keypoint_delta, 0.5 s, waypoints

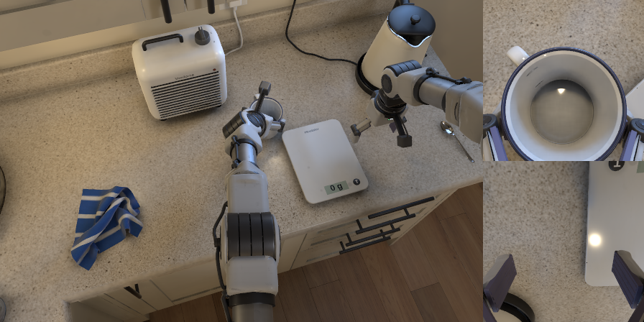R 327 903 532, 0 100 0, -96 0 -28, 96. L 63 950 613, 30 72 63, 90 0 -43, 80. Camera 992, 0 89 45, 100 0 0

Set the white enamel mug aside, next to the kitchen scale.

R500500500500500500500500500 L499499497491500505508500496
